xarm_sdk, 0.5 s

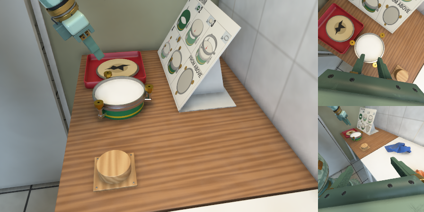R 361 -187 276, 35 81 -47, 94 -34 11, 110. L 391 471 205, 36 24 -90, 55 -83 0, 36. Base. Camera 570 -143 504, -1 79 -62, 100 2 0
right.set_servo_cartesian([360.7, -186.6, 276.0, 166.8, -61.1, 81.8])
right.set_gripper_position(850)
left.set_servo_cartesian([390.6, 470.8, 205.1, -179.9, -25.6, 33.4])
left.set_gripper_position(281)
base.move(0.0, 0.0, 0.0)

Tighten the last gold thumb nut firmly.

finish()
